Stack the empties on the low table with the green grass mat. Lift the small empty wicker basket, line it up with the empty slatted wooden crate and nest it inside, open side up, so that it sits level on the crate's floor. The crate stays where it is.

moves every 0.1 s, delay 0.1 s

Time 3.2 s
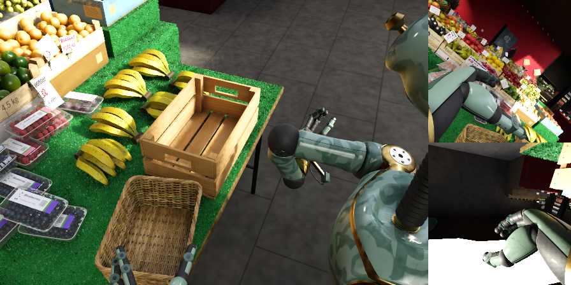C542 R577659445566433533479526594041t513514604i518566605m504568605e540632393 L481614313491498600600503509081t513510603i518411604m503411605e541649241

R466514485486490529500t501514497i500491498m500497499e512464498
R464513484486489528500t500501500i500498500m500499500e513469499
R463511482486488527500t500507499i500495500m500495500e513472495
R463508481486488526500t499493501i500504501m500500501
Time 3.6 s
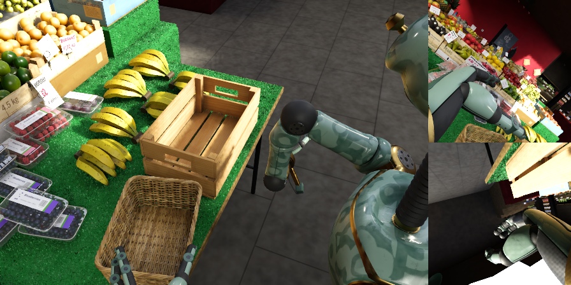C542 R561666438579475556452531582031t513519604i518561605m504565605e545615392 L481614313491498600600503509081t513510603i518411604m503411605e541649241

R463506479486488526500
R462504478486488525500
R462502476486488524500
R462500474485487523500
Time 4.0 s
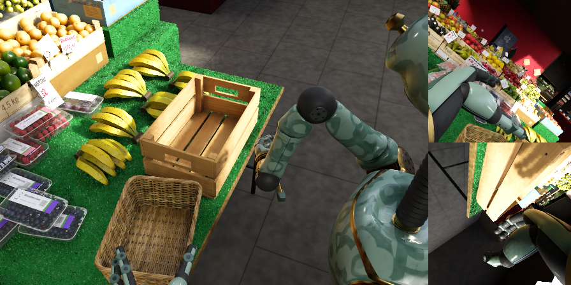C542 R543669428569517571428523565038t512514604i518564606m504565606e551605388 L481614313491498600600503509081t513510603i518411604m503411605e541649241

R463499473484487523500
R463498472484488522500
R463498470483488521500
R464498469483487520500
